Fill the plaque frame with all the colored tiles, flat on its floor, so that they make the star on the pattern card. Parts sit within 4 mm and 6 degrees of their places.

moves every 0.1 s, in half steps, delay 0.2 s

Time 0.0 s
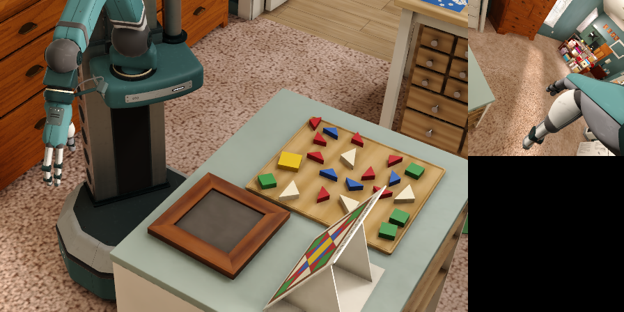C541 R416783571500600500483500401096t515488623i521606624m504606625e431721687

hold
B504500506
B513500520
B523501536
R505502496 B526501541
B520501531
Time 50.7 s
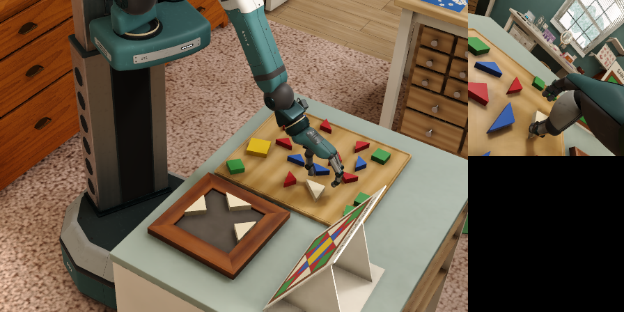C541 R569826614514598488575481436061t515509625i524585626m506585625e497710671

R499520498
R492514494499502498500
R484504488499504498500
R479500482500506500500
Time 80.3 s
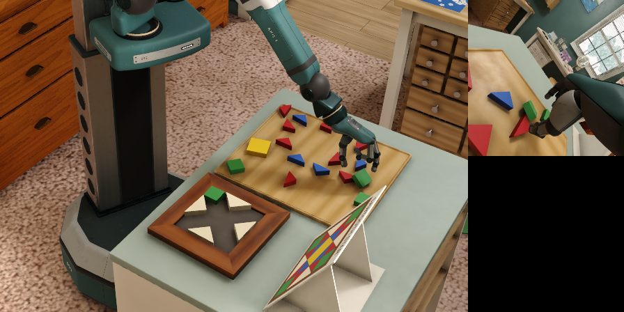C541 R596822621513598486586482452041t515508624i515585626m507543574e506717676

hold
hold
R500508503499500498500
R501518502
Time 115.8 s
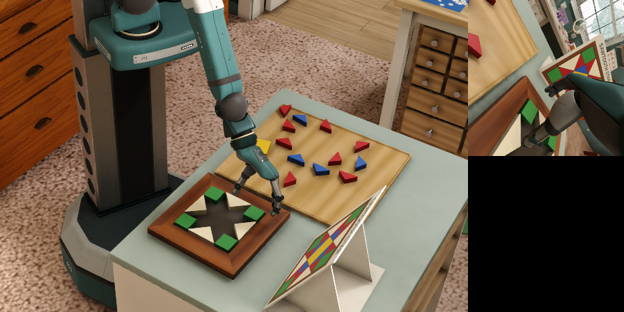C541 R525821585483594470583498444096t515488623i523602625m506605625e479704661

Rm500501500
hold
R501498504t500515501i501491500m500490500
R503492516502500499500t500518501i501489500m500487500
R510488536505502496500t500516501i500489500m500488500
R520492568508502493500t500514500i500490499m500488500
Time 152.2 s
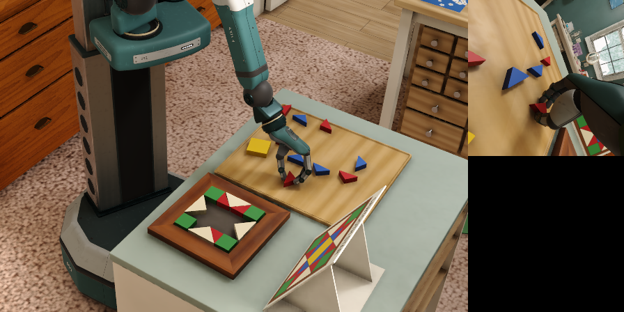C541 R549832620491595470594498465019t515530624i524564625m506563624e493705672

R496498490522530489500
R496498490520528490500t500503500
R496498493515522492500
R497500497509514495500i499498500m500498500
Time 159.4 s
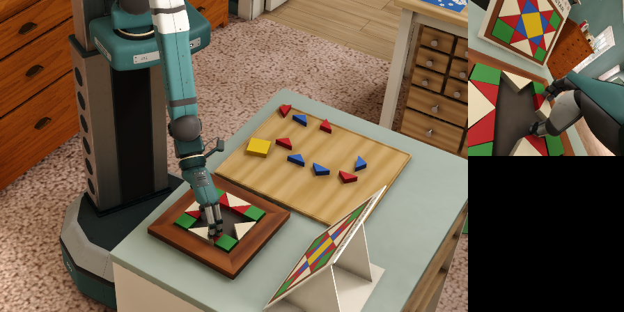C541 R497828571506598482532481407062t515508624i524585625m506585625e466708652

R517458522502500496500m500489500
R529458549503500492500i500495500m500494500
R546470577507502486500t500505500i500495500m500495500
R558488596508500482500t500504500i500495500m500498500
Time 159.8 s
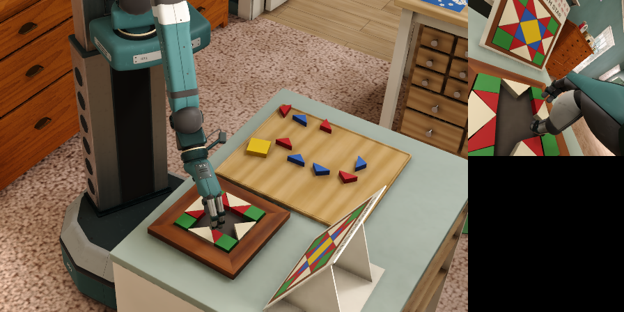C541 R501821576509598483531481407049t515514624i524580625m506577625e466702657

R564500606510500481500i500495500
R567502609510498481500t500501500i499499500m500498500
R567502609510498481500t500505500i499497500m500496499
R568502611511496482500t500501500i500499500m500499500
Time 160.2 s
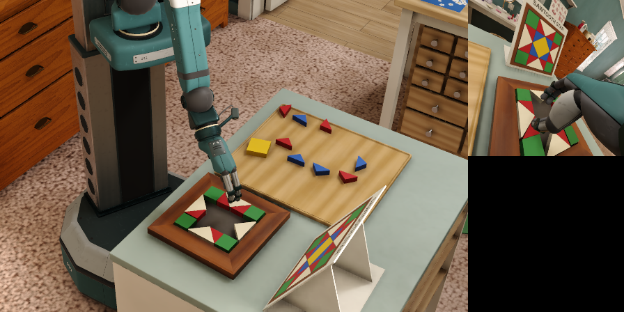C541 R514819599523597489529483406042t515518624i524575625m506575625e471696665

R569502609513496481500t500505500i500497500m500498500
R569500609514494482500t500499500i500501500m500502500
R569500612514494482500i500501500
R569502612515492484500
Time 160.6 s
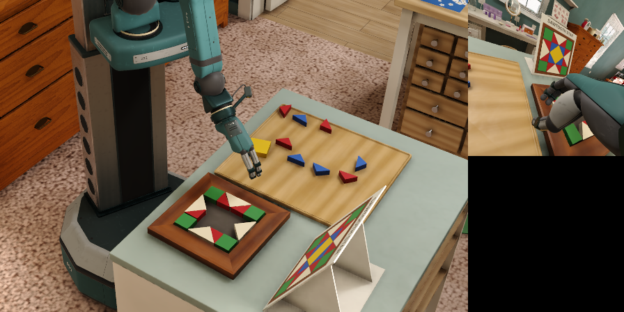C541 R526819619534594497529486405037t515521624i524573625m506573625e477693673

R571502611515492484500
R569504609517490485500
R564514601515492487500
R557526589514492488500
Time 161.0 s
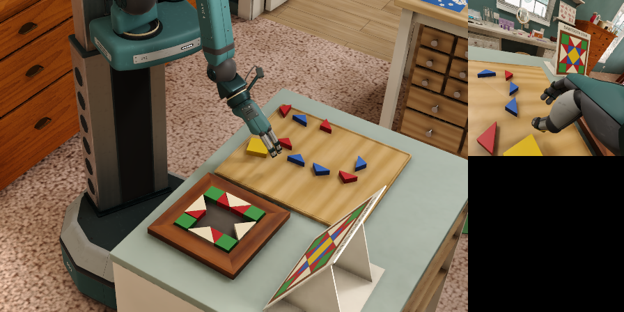C541 R540820641544590509533493406040t515519624i524575625m506575625e484692680

R541530565511494491500
R527526543506496495500
R514514522503498497500
hold
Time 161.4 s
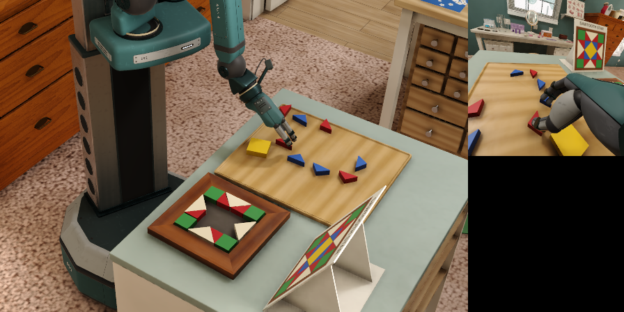C541 R548825655548586517537497407041t515519624i524575625m506575625e492696683

hold
hold
R500514500
R500528500
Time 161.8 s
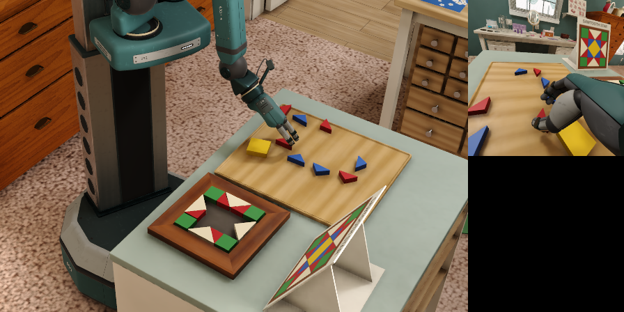C541 R549825656549585518537498407041t515519624i524575625m506575625e493697684

R500536500502502499500
R500532500t500504500i500496500m500496500
R498520501500500500500i500498500m500499500
Ri500497500m500497500
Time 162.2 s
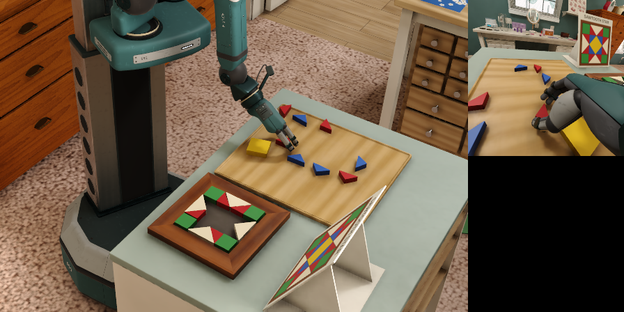C541 R549832656549585518537498407037t515521624i524573625m506573625e497702681

Rt500503500m500499500
Rt500506499i500497499m500497499
Rm500496499
R500500500i500497499
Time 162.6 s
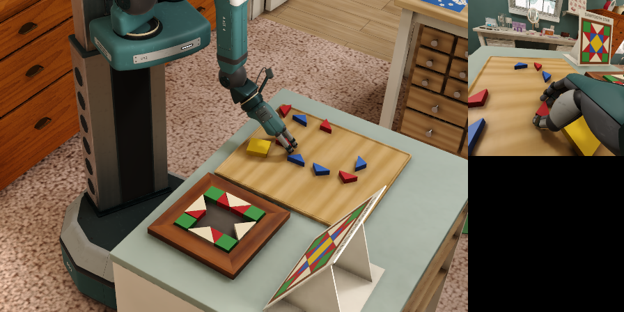C541 R549832656549585518537498407032t515524624i524571625m506573625e498703681

R503500500497492508500t500501500i500499500m500497500
R507500502493484517500i500500501
R508498503489476523500
R510498505486470526500
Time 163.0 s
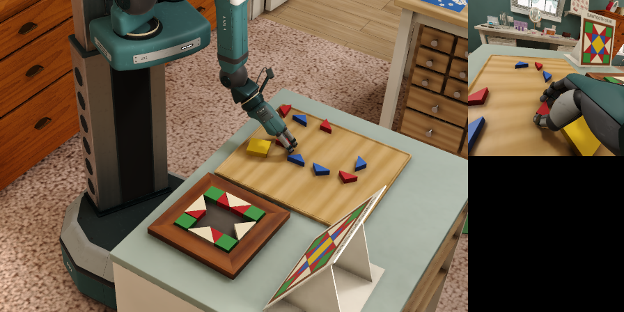C541 R549832656543588518542498409030t515525624i524569625m507572625e497702681

R512498505483464529500t500502500i500499500
R511498506483464526500
R512496508481462524500t500501500
R511498509482462521500
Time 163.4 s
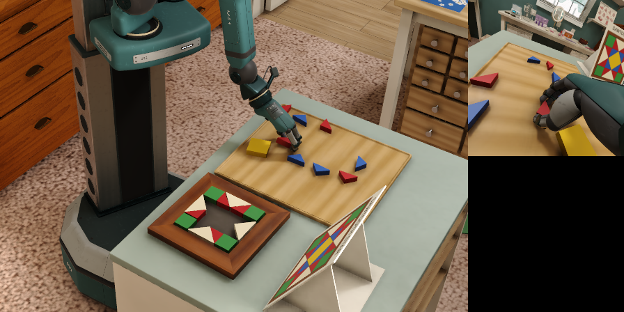C541 R550832657520597514565498424030t515525624i524569625m507571625e496699684

R509498508483466517500t500499500
R505500506486474512500t500502500
R504498505491486505500
Rt500504500i500499500m500498500
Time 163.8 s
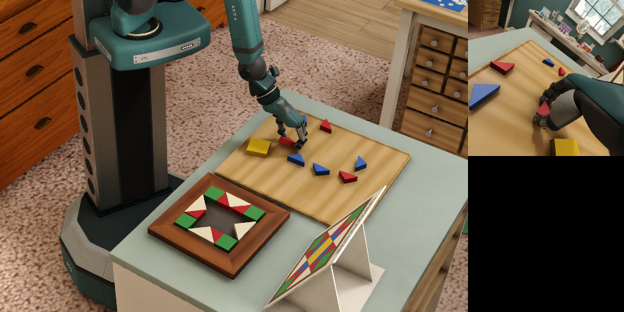C541 R551832658507600506579498439030t515524624i524568625m507571625e496698686

R500500500500500500500t500504499m500497500
R500500500i500498500
Rm500496499
Rm500495499
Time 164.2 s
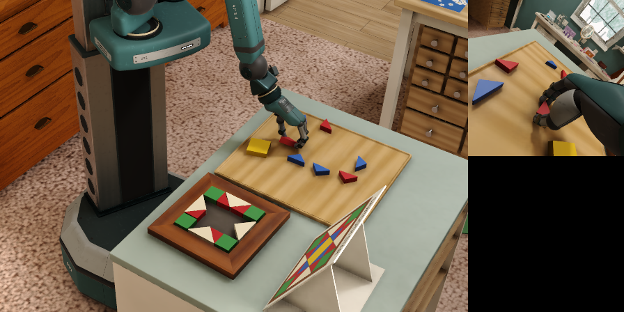C541 R551832658506600505580498441028t515526624i524568625m507571626e496698686

hold
Rt500504500
R500498500
R500484500t500505499
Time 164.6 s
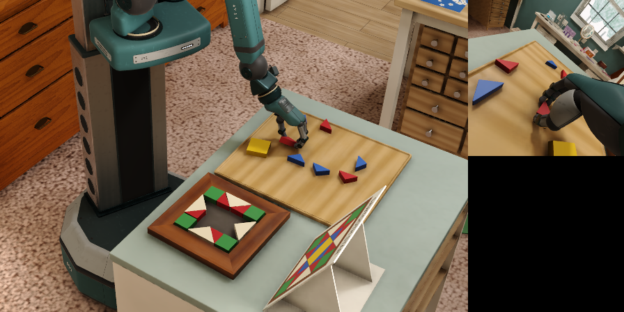C541 R552832658506600505580498441028t515526624i524567625m507570626e496698686

R499464498
R492442488498500501500
R483434472496502501500
R464452438491504505500
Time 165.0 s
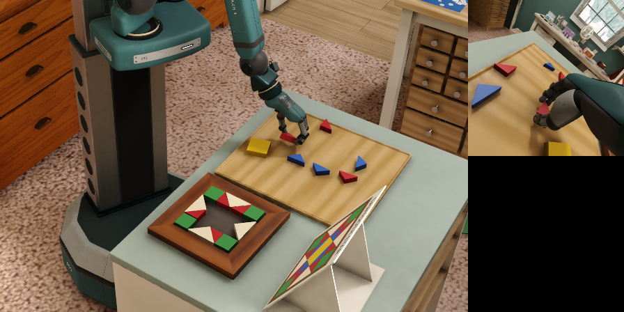C541 R551824657506600504580498440027t515526624i524567625m507571626e492694688

R447478406487506506500
R436496388487506509500
R434500385485506510500t500505499m500495498
R432500384485506510500i500499500m500494498
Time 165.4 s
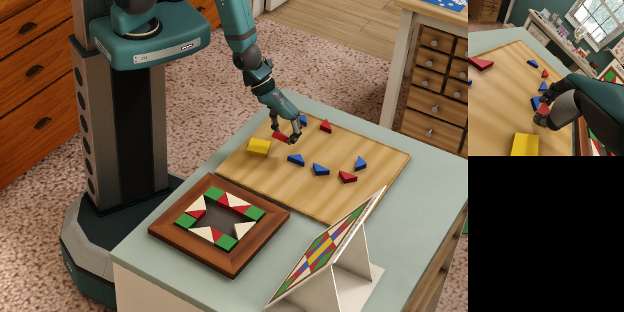C541 R540819638501600495578496438027t515526624i524567625m507571626e484690684

R431500382485506510500t500506499
R431502382484504512500
R431502382485504513500
R430500381485504513500
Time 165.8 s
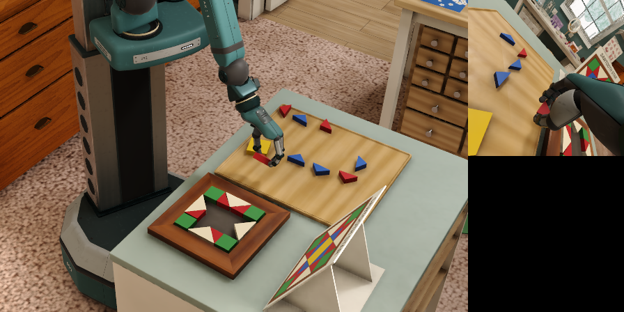C541 R529819618494599486576495435027t516526624i524566625m507571626e479692675

R430502383488502513500
R433512391488502513500
R441522403489502512500
R458526428492500509500
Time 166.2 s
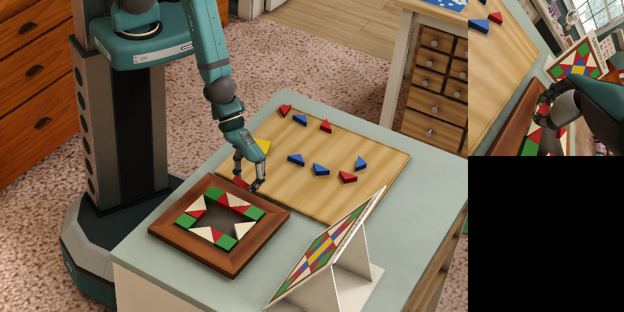C541 R516820594485596478575497434027t516526624i524566625m507571626e474697665

R473522454
R486514478497500503500
Rt500504500
hold
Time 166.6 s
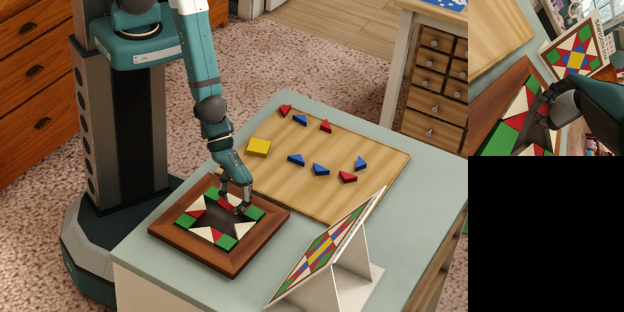C541 R510824584481595475575498434027t516526624i524566625m507571626e473702659

Rt500504499i500501500
R497502500502502499500t500505499
R497508497505508496500
R499516496508512493500
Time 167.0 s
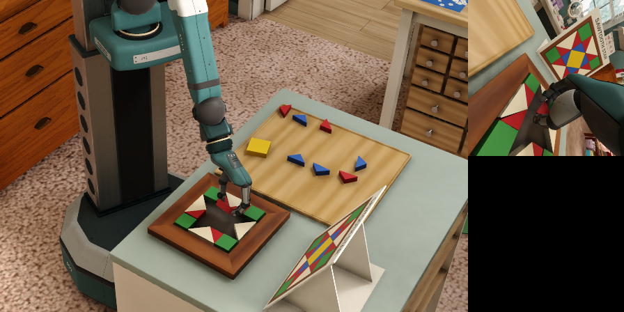C541 R509825583481595475575498434028t515526624i524567625m507570626e472703659

R499524496506510495500i500498499m499495498
R500528497t500503500i500499500m500496499
R500520500t500501500m500499500
Rt500499500i500502501m501501500
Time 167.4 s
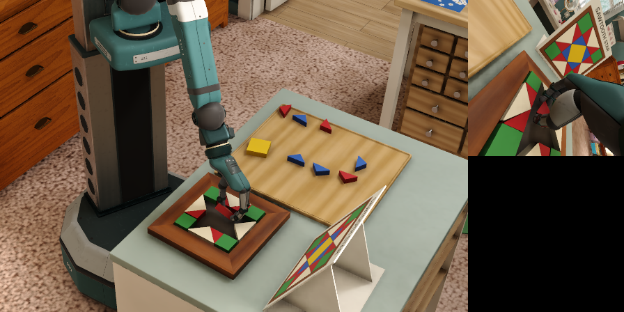C541 R509830583482596480571498429028t515525625i524566625m506570626e473706656

Rt500497500i500504500m500503500
Rt500496500i500505500m500504500
hold
Rm500501500
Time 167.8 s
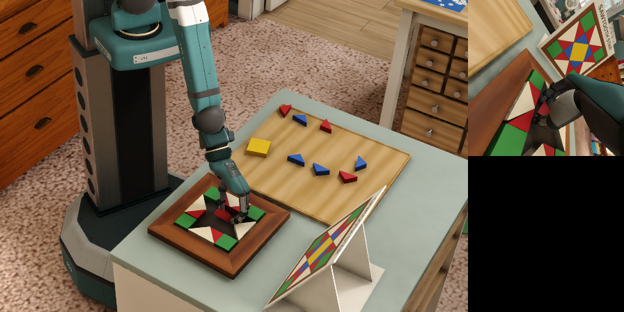C541 R509830583483596480571498429033t515523625i524569625m507573626e473706656

Ri500501500
R500498500
R500484500
R499470498499502498500t500495500i500505500m500505500
R495466491501514489500t500487500i500514500m500512499
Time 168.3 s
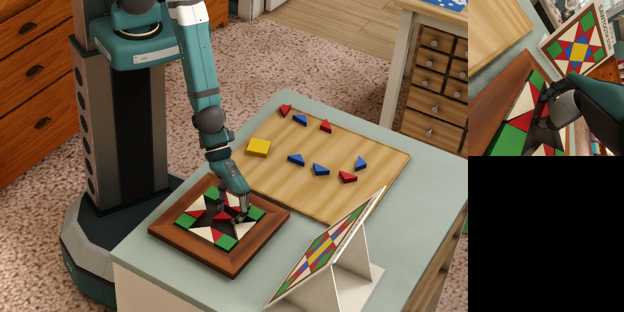C541 R509829583483596480571498429036t515521625i524572625m507574626e473705657

R488472484501528477500
R486484475501538467500
R485496474500540463500
R486502478499534469500
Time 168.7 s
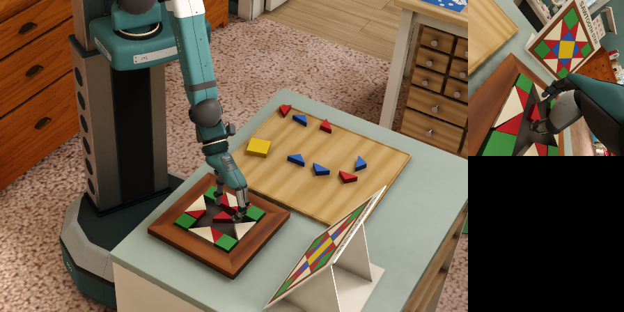C541 R508823580493598482557489419060t515510625i524585626m507585625e471703658

R488502484500526476500
R492500491499514487500
hold
R499500498500500500500
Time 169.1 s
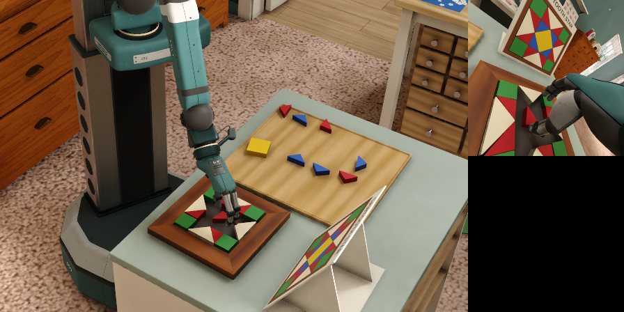C541 R506824577507598482538481409062t515508625i524585625m507586625e469704656

R500500500
R499502498
R495508497500502500500
R489516494
R489522494500502500500
R495522494
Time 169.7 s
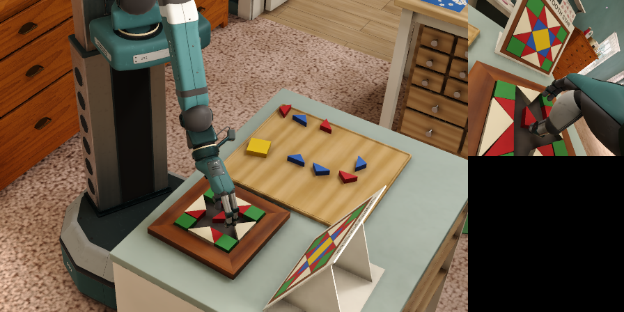C541 R506825576507598482537481409062t515508625i524586625m507586625e469705655

R506514492
R515506490500498500500
R522500486
R528498486500496500500
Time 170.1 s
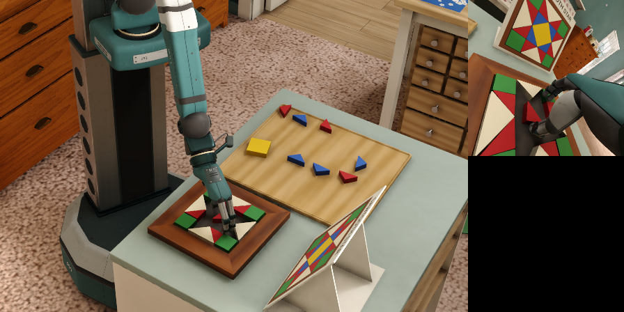C541 R506828574507598483537481409062t515508625i524585625m507586625e470708653

R532500491500496500500
R533500495500494500500
R531500499500494500500
R531498502500494500500
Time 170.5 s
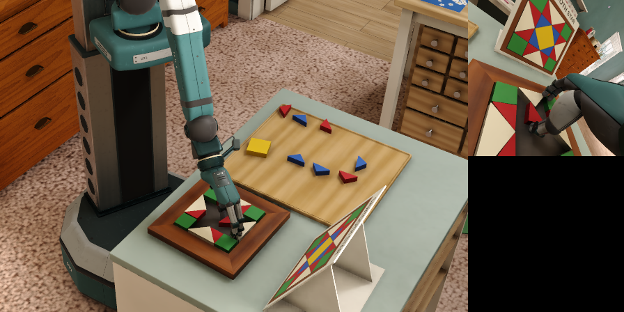C541 R511828572508598483539481410062t515508625i524586625m507586625e472710652

R528500505
R527500506499496498500
R518500505
R511500504500498500500
